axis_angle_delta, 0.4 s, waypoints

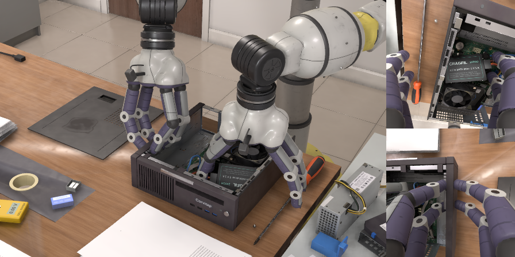R 998 122 81, 30 22 -93, 10 -98 -19, 10, tips 29 -18 233, 29 18 232, -29 20 233, -29 -7 233. L 939 372 46, -7 -1 -100, 32 -95 -2, 202, tips 29 115 235, 29 -115 234, -29 -116 235, -29 116 234. Camera 1924 924 930, -67 -50 -55, -61 79 2

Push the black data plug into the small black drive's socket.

right position: 0.1 0.1 0.3; rotation: 0.97 -0.18 -0.17 1.1; gripper: 0.0; thumb: 0.0 3.5 -2.0; index: 0.1 -3.8 -1.9; middle: 0.1 -3.6 -1.8; ring: 0.1 2.4 -1.1
left position: -0.2 0.1 0.0; rotation: -0.36 0.42 -0.83 0.5; gripper: 20.1; thumb: 0.0 0.0 0.0; index: 0.0 0.0 0.0; middle: 0.0 0.0 0.0; ring: 0.0 0.1 0.0
